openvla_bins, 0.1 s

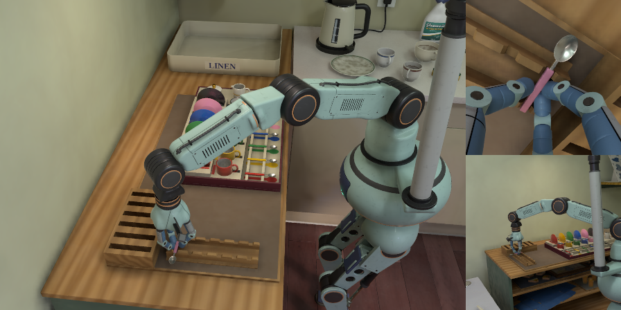R -153 226 1153, 0 77 64, -99 -7 8, 6, tips 0 -19 147, 7 3 148, -6 2 147. Base. Camera 940, 0 -78 -63

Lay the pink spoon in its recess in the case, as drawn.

128 128 128 128 128 128 0 128 131 127 125 126 126 131 126 126 128 128 128
